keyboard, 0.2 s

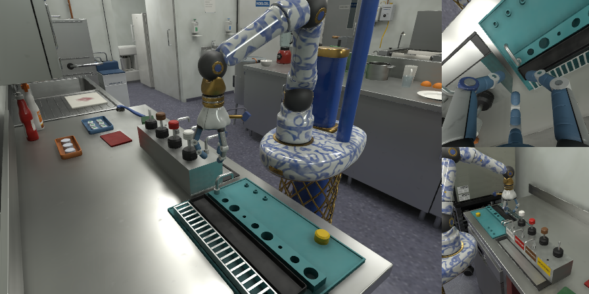R -21 369 725, 0 100 0, -49 0 -87, 42, tips 0 -29 147, 25 14 147, -25 15 146. Base. Camera 1429, 0 43 90, 100 1 0

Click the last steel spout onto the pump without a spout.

> d6 f31 s6 q8
